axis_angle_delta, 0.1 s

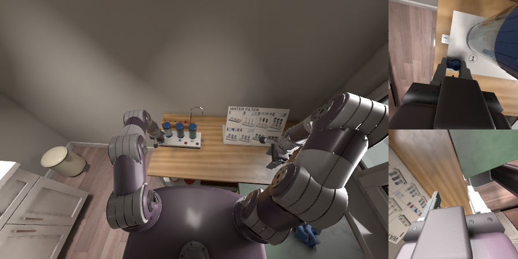R 329 -365 280, 0 0 -100, -98 22 0, 68. L 541 294 59, 20 0 -98, -1 -100 0, 32. Base. Camera 17 5 938, 59 4 -81, 7 -100 0

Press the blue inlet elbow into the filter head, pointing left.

right position: 0.0 0.0 0.0
left position: 0.0 0.0 0.0; gripper: 4.8
